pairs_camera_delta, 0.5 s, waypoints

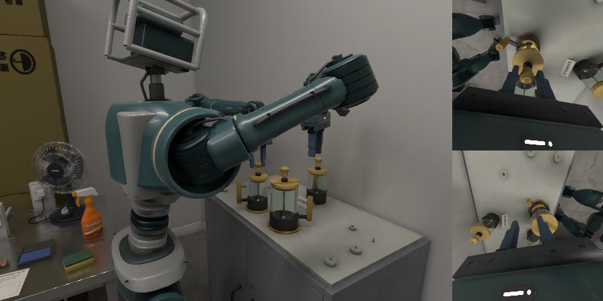R 281 2 841, 3 97 24, -65 20 -74, 37. L 121 52 1021, 6 99 13, 94 -10 32, 36. Base. Camera 487, -2 -97 -23

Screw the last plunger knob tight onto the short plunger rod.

R: position x=+0 y=+0 z=+0 | L: position x=-2 y=-1 z=-2 rotation rx=-3.8 ry=-62.6 rz=-7.6 | base forward=+0 left=+0 turn_left=+0.0
